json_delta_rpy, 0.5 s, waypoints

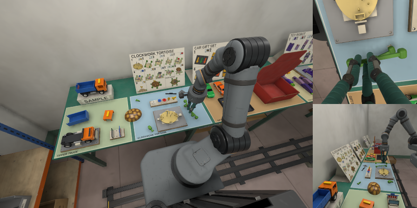R 391 -175 75, 0 -1 -100, 83 55 0, 16. Base. Head -13 54. Camera 11 151 766, 57 -14 -81, -23 -97 0

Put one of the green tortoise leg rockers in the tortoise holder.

{"arm": {"position": {"x": -22.0, "y": 102.3, "z": -4.2}, "rotation": {"roll": 0.6, "pitch": 0.3, "yaw": -4.2}, "grip": 0.07}}
